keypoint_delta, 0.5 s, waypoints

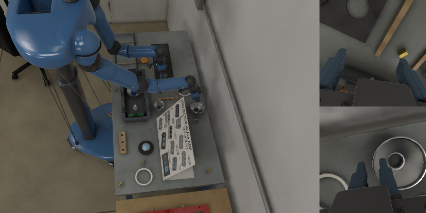R 340 1506 965, 37 93 4, 12 0 -99, 23. L 77 1475 1147, -1 100 -1, 38 0 -92, 86. Base. Camera 1587, 5 86 51, 100 -6 0

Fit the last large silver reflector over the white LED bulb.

R503521501493503499493502499 B500500500
